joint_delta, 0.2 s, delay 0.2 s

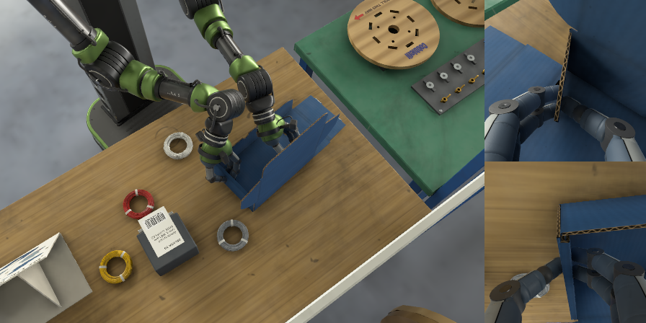R joints -23 24 79 -44 -101 -71, 644 -87 62, 31 0 -95, -1 100 0, 3, tips 0 -8 143, 12 12 144, -12 13 145. L joints -14 14 82 8 -43 116, 702 126 28, 55 35 -76, 52 -86 -2, 0, tips 0 2 142, 12 -12 145, -12 -12 146. Torso joints 615. Base. Camera 1024 -372 1217, -30 28 -91, 67 74 0

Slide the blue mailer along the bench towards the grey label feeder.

R499501499499499501497t500524486i500481491m500477489 L500499501502500499507t500506501i500495501m500495501 B500500500
